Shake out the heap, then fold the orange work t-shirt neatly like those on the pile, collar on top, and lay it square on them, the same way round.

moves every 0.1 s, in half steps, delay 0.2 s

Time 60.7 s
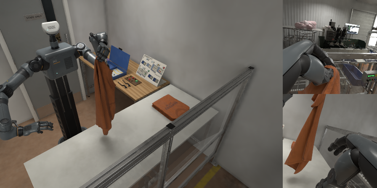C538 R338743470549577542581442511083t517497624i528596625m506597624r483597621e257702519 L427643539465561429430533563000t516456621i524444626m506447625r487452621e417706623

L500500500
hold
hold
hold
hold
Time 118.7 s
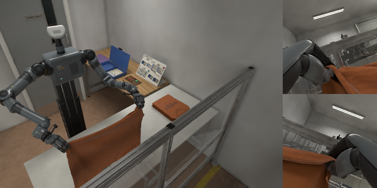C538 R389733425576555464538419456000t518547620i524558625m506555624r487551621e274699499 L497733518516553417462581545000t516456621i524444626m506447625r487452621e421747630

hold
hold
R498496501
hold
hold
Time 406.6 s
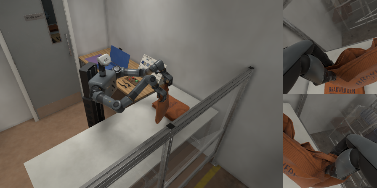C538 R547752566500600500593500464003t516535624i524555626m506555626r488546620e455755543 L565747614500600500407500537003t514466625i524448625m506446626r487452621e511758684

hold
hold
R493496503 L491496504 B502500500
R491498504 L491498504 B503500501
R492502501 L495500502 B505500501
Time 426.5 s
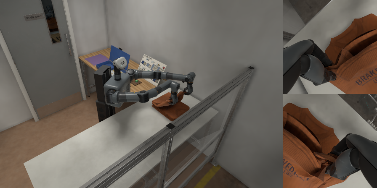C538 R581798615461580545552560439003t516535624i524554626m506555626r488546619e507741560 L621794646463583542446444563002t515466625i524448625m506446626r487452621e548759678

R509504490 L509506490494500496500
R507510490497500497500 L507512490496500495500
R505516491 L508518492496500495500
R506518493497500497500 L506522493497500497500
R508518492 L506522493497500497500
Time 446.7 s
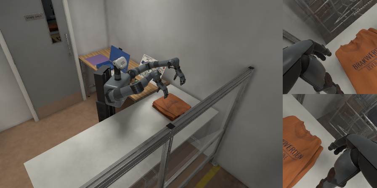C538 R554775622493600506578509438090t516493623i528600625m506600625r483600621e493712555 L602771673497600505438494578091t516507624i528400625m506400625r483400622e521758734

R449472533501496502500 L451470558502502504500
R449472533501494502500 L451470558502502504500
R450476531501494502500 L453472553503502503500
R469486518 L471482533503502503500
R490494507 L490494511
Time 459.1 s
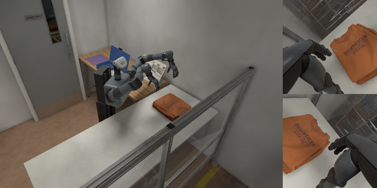C538 R535768635491599505585510449091t516493624i528600625m506601624r483600621e490707559 L588762690494599509440489579091t516507624i528400625m506400625r483400622e506749743

hold
hold
hold
hold
hold
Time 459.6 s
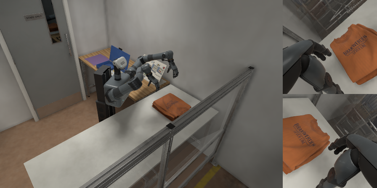C538 R535768635491599505585510449091t516493624i528600625m506601624r483600621e490707559 L588762690494599509440489579091t516507624i528400625m506400625r483400622e506749743

done
